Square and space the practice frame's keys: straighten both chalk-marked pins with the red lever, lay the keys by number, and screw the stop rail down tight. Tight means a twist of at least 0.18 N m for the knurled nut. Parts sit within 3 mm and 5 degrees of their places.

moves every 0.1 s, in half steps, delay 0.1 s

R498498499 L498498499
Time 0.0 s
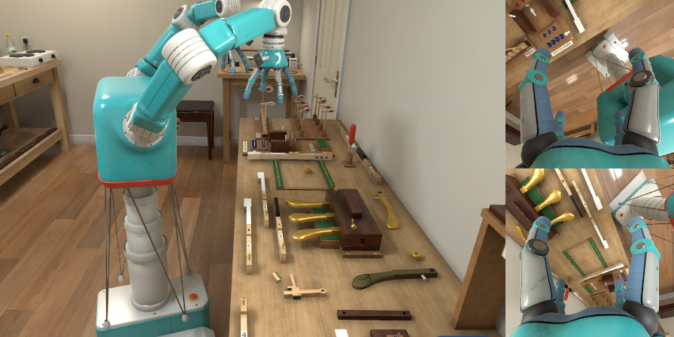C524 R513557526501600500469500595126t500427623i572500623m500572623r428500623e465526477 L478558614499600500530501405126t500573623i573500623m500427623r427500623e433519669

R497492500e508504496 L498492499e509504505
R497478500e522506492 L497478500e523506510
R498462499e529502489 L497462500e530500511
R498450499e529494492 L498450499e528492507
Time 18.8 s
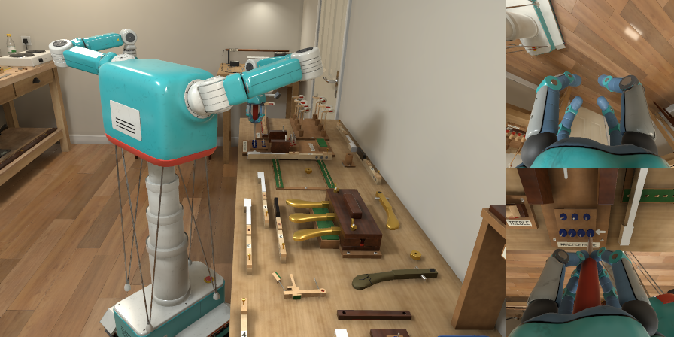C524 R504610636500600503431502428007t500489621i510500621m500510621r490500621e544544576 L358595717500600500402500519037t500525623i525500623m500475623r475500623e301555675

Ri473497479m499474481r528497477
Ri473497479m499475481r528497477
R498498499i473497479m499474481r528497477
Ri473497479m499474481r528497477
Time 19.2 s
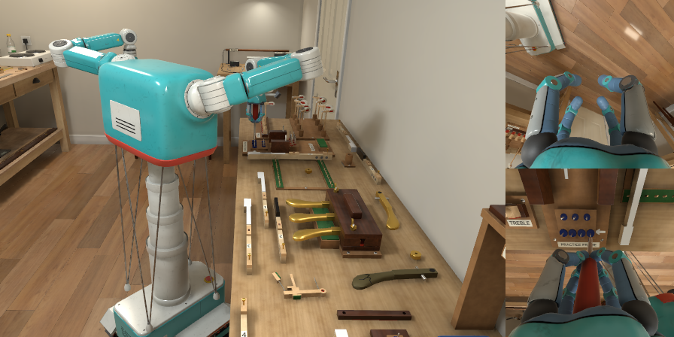C524 R504610636500600503431502428007t500489621i510500621m500510621r490500621e544544576 L358595717500600500402500519037t500525623i525500623m500475623r475500623e301555675

R498496499i473497479m499475481r528497477
R500482500i473497479m499475481r528497477
R503464500501500498500i473497479m499475481r528497477
R510446500503500500500i473497479m499475481r528497477
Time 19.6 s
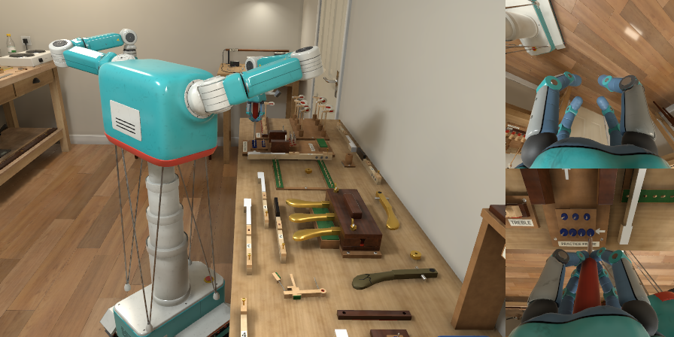C524 R504608636500600503431502428007t500489621i510500621m500510621r490500621e544544576 L358595717500600500402500519037t500525623i525500623m500475623r475500623e301555675

R523434503504500501500i473497479m499475481r528497477
R555434508508500499500i473497479m499475481r528497477
R584442513514500498500i473497479m499475481r528497477
R606464515518500499500i474497479m499475481r528497476
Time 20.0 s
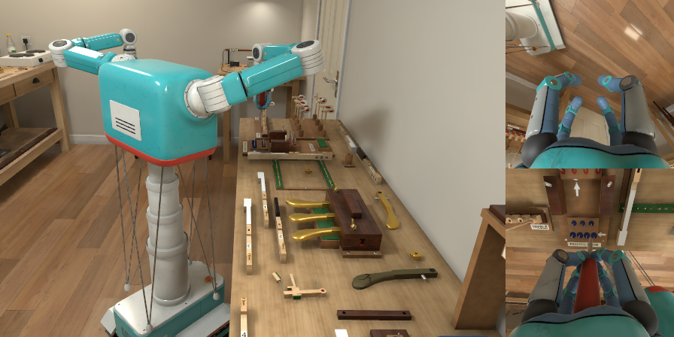C524 R516593638501600510431508428007t500489621i510500621m500510621r490500621e545539567 L358595717500600500402500519037t500525623i525500623m500475623r475500623e301555675

R616488515518500499500i474497479m499475481r528497476
R607512513517500501500i474497479m499475481r528497476
R588530511516500500500i473497479m499475481r528497477e511524470
R556540506511500499500i473497480m499475481r528497477
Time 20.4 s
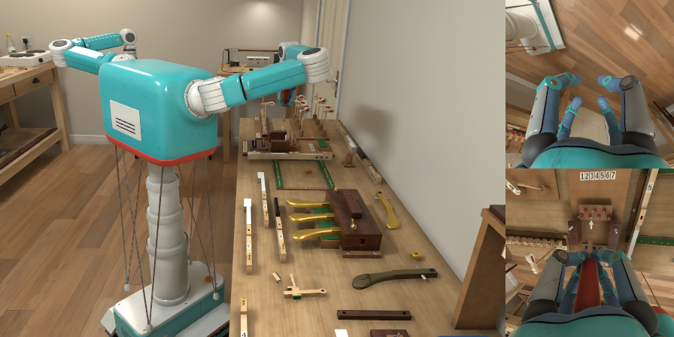C524 R539595642500597522431516429007t500489621i510500621m500510621r490500621e548544558 L358595717500600500402500519037t500525623i525500623m500475623r475500623e301555675

R528544504i474497479m499475481r528497476
R510540500i474497479m499475481r528497476
R501528498i474497479m499475481r528497476
R498512499i474497479m499475481r528497476
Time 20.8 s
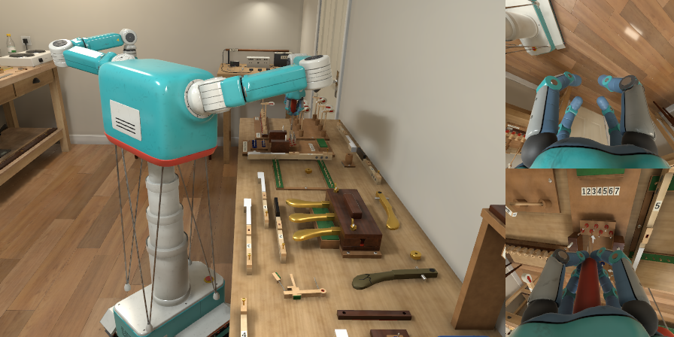C524 R543603642501597524431518430007t500489621i510500621m500510621r490500621e549547557 L358595717500600500402500519037t500525623i525500623m500475623r475500623e301555675

Ri474497479m499475481r528497476
Ri474497479m499475481r528497476
Ri474496479m499475481r528497476
R498498499i474496479m499475481r528497476
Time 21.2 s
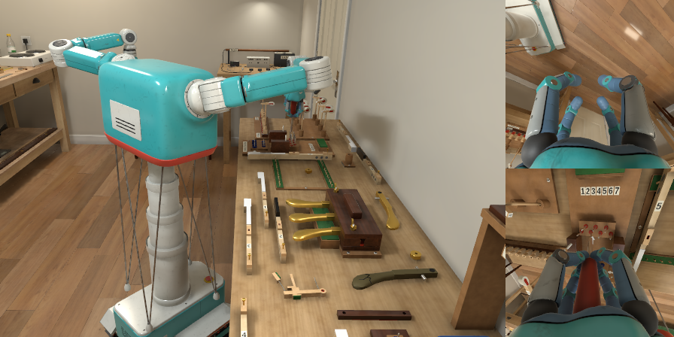C524 R543605642501597524431518430007t500489621i510500621m500510621r490500621e549548557 L358595717500600500402500519037t500525623i525500623m500475623r475500623e301555675

R498502496503500500500i474496479m499475481r528497476
R499504494506502499500i474496479m499475481r528497476
R499506494506502499500i474496479m499475481r528497476
R498508496i474496479m499475481r528497476
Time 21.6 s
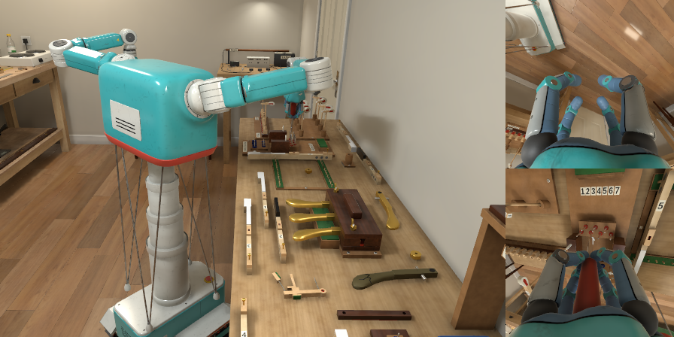C524 R543606642501596527431520431007t500489621i510500621m500510621r490500621e550549556 L358595717500600500402500519037t500525623i525500623m500475623r475500623e301555675

R498508499503500500500i474496479m499475481r528497476
R499508502i474496479m499475481r528497476
R499508502i474496479m499475481r528497476
R499508502i474496479m499475481r528496476
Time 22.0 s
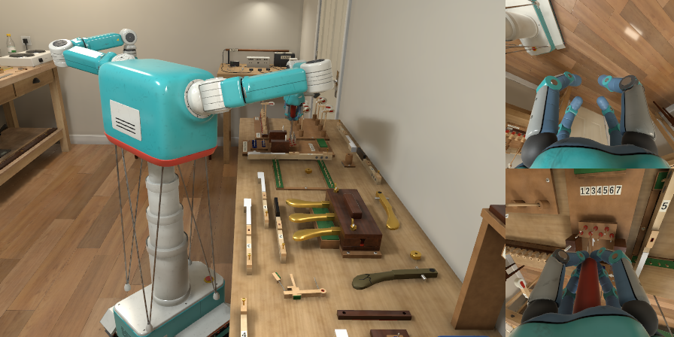C524 R543608642501596528431521431007t500489621i510500621m500510621r490500621e550550555 L358595717500600500402500519037t500525623i525500623m500475623r475500623e301555675

R499508502i474496479m499475481r528496476
R500508503i474496479m499475481r528496476
R500508503t500520486i474496480m499475482r528496477
R499508502i474496479m499475481r528496476
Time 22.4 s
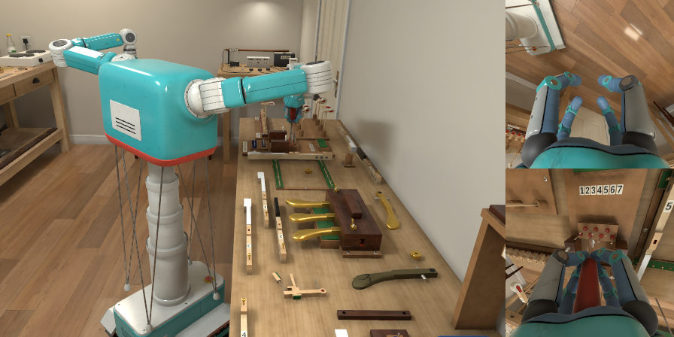C524 R543611642501596528431521431007t500489621i510500621m500510621r490500621e550551555 L358595717500600500402500519037t500525623i525500623m500475623r475500623e301555675

R499508502i474496479m499475481r529496476
R499508502i474496479m499475481r529496476
R499506502i474496479m499475481r529496476
R499506502i474496480m499475482r529496476
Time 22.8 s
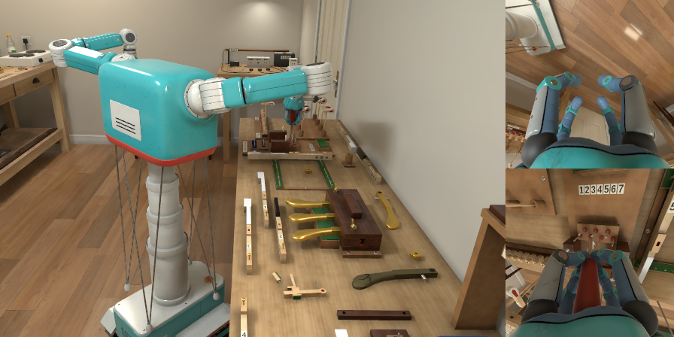C524 R543613643501596528431521431007t500489621i510500621m500510621r490500621e550552556 L358595717500600500402500519037t500525623i525500623m500475623r475500623e301555675

Ri474496480m499475482r529496476
Ri474496480m499475482r529496476
Ri474496480m499475482r529496476
Ri474496480m499475482r529496476
Ri474496480m499475482r529496476
R499496502497500500500i474496480m499475482r529496476
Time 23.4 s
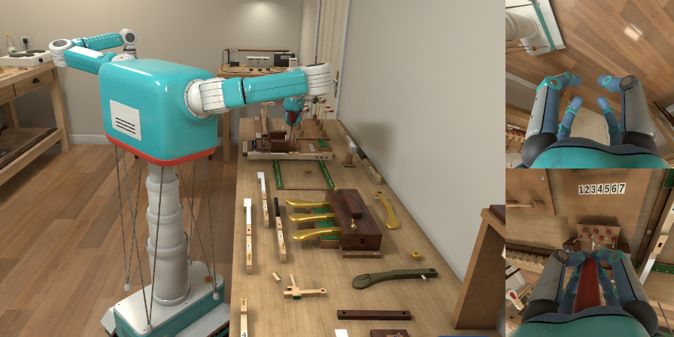C524 R543614643501596528431521431007t500489621i510500621m500510621r490500621e550553557 L358595717500600500402500519037t500525623i525500623m500475623r475500623e301555675

R499496507493500499500i474496480m499475482r529496476
R499494512487500500500i474496480m499475482r529496476
R499494517483500499500i474496480m499475482r529496476
R498494522478500498500i474496480m499475482r529496476
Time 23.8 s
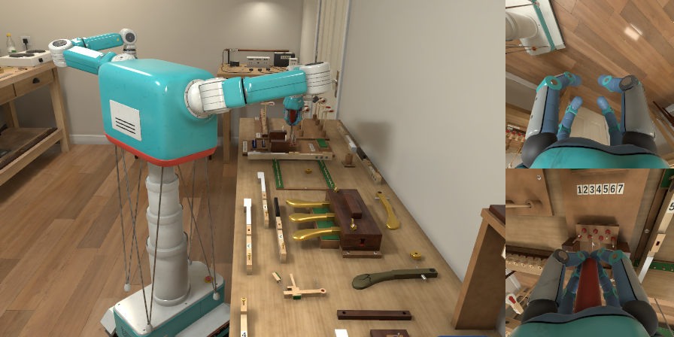C524 R543614644501598522430517430007t500490621i510500621m500510621r490500621e550553560 L358594717500600500402500519037t500525623i525500623m500475623r475500623e301555675

R499494524476500499500i474496480m499475482r529496476
R499494524477500500500i474496480m499475482r529496476
R500496523478500498500i474496480m499475482r529496476
R498496519483500499500i474496480m499475482r529496476
